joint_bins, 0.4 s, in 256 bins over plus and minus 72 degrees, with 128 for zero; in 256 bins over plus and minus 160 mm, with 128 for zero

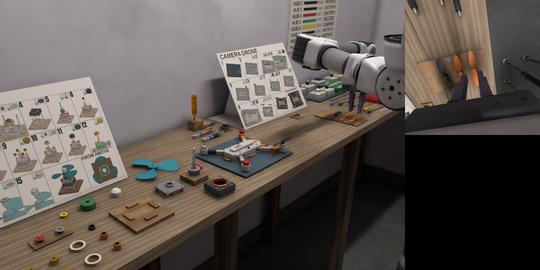R joints 17 95 98 84 84 83 -9, 552 -494 52, 1 0 -100, -100 0 -1, 23. Torso joints 607. Base. Camera -33 947 504, 65 -67 -36, -71 -70 0

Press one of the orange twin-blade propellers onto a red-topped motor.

129 127 129 128 129 127 127 54 128 128 128 128
